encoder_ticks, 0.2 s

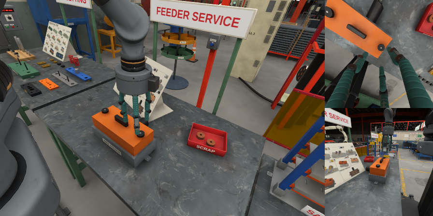R joints -68 87 22 119 -11 44 65, 420 40 1021, 1 0 -100, 99 -10 1, 70. Torso joints 847. Base. Camera 178 -286 1385, 60 53 -60, 70 -71 7
1279,3038,2303,3402,1919,2550,2786,70,847,0,0,2048

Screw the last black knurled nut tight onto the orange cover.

1290,3045,2213,3421,1892,2641,2744,70,847,0,0,2048
